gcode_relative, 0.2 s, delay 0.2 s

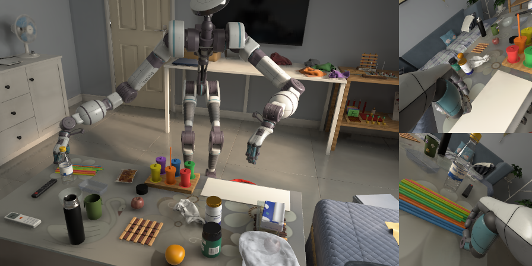R 490 -867 6, 7 -1 -100, 97 -25 7, 0, tips 24 45 133, 27 72 135, 9 54 93. L 799 209 219, 0 0 -100, -77 64 0, 21, tips 21 -37 153, 30 -79 155, 6 -79 155. Camera 2145 -167 967, -91 7 -41, 6 100 3

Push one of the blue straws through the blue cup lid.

T1 G91 G1 X0.2 Y4.5 Z-0.5
T1 M100 (index) 0.0 0.1 1.2
T2 G91 G1 X0.0 Y0.0 Z0.0 A0.0 B0.0 C0.0 S21.7
